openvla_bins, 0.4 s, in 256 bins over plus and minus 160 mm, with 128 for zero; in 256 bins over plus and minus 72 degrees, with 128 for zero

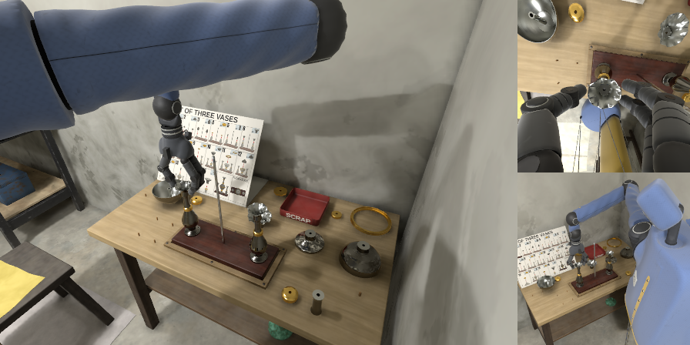R -245 39 949, 3 85 53, 92 18 -34, 59, tips 0 -41 177, 15 40 178, -15 39 178. Base. Camera 1493, -2 -84 -54

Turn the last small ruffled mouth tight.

128 126 125 126 67 88 99 128 128 128 128 128 128 128 128 128 128 128 128
